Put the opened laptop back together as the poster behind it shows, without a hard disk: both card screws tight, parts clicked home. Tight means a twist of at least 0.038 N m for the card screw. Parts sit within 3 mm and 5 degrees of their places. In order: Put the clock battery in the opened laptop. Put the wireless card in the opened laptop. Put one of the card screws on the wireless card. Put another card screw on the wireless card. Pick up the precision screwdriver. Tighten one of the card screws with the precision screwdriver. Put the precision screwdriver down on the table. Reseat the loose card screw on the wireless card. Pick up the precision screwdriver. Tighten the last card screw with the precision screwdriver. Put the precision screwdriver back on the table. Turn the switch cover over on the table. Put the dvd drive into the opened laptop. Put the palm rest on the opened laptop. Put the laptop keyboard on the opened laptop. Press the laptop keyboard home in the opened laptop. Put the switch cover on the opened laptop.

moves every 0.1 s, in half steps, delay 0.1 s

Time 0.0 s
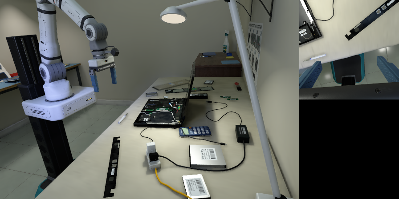C520 R447559460500600500451500413110e384451507

hold
R500502500
R500512500e500512500
R500526500e500526500
R500536500e500538500
R500546500e501542498
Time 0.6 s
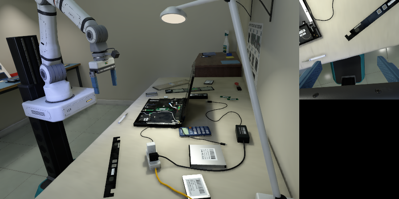C520 R447562460500600500451500413110e384453507

R500552500e503544497
R500548500e503542499
R500542500e500540500
R499540502e500540500
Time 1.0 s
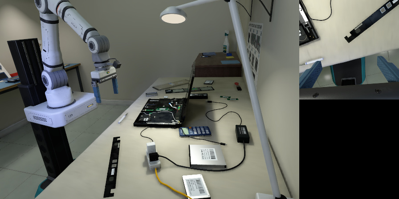C520 R447573460500600500451500413110e385464506

R500538500e497540501
R500538500e497542501
R500540500e497542501
R500542500e500542500
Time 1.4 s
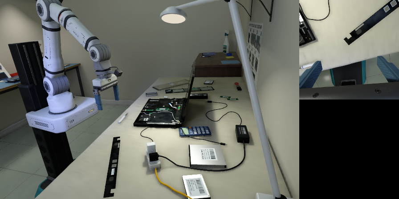C520 R447581460500600500451500413110e385471507

R500544500e501542498
R498542499e500542500
R500540500e500542500
R500540500e500542500
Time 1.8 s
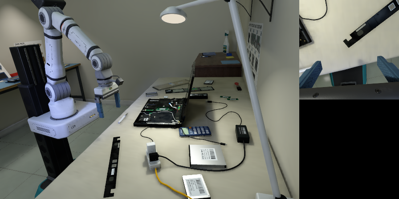C520 R447590460500600500451500413110e385480506

R500540500e500542500
R500538500e497542501
R500530500e494540504
R500518500e494526504
